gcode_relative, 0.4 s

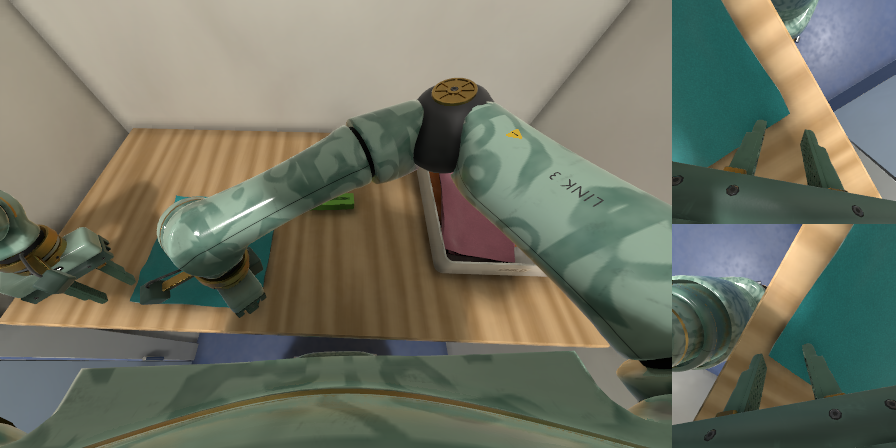R 273 162 42, -8 10 -99, 76 65 1, 42. L 297 406 42, -11 -9 -99, -65 76 0, 40. Base. Camera 163 -2 483, 50 -2 -87, -3 -100 0

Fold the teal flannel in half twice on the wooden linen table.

T1 G91 G1 X-1.2 Y-1.2 Z-10.1 A0.9 B-0.9 C0.0 S41.5
T2 G91 G1 X-3.4 Y-6.2 Z-10.3 A-1.1 B-0.9 C0.0 S39.6
